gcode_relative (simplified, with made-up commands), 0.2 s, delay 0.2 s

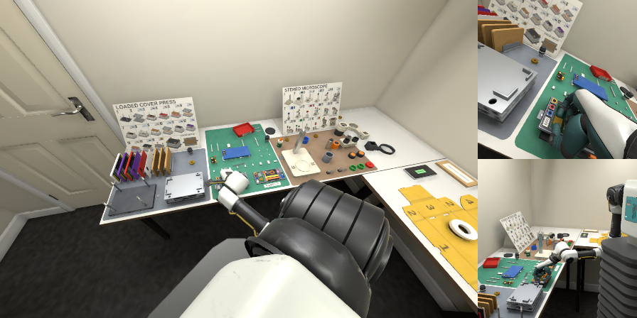R 398 -316 810, 16 15 -98, 81 -59 4, 4, tips 18 32 106, 18 60 108, 6 43 68, -10 41 61, -21 40 55. Base. Head -47 49. Camera 47 -60 1505, 45 -48 -76, -73 -69 0

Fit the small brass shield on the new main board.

G91 G1 X0.0 Y0.0 Z0.0 A0.0 B0.0 C0.0 S7.7
M100 (thumb) -0.1 -4.0 0.2
M100 (index) -0.2 5.0 0.6
